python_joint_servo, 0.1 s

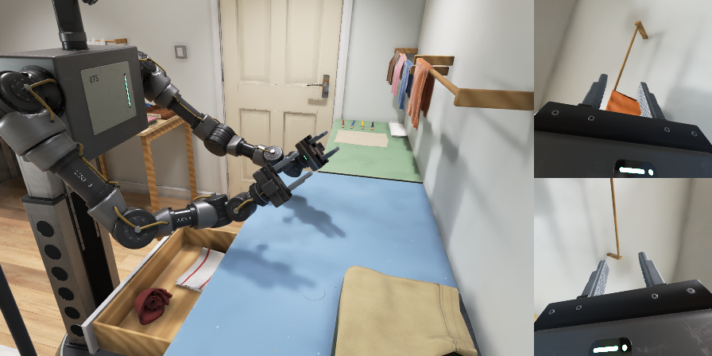R joints 31 -2 -50 69 50 23 -88, 683 -50 1062, 77 8 64, -64 21 74, 51. L joints 41 14 -33 53 4 50 -66, 750 155 1061, 57 -54 63, 63 -20 -75, 51. Torso joints 760. Base. Camera 748 -877 1410, -17 89 -42, 98 19 0
right.servo_j([0.541, -0.030, -0.880, 1.197, 0.879, 0.404, -1.532])
right.gripper.move(0.051)
left.servo_j([0.713, 0.240, -0.584, 0.923, 0.073, 0.876, -1.145])
left.gripper.move(0.051)
torso.move(0.760)
base.move(0.000, 0.000, 0.000)

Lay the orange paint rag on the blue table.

right.servo_j([0.545, -0.037, -0.876, 1.179, 0.877, 0.411, -1.527])
left.servo_j([0.720, 0.235, -0.583, 0.898, 0.072, 0.891, -1.142])
base.move(0.009, 0.000, 0.030)
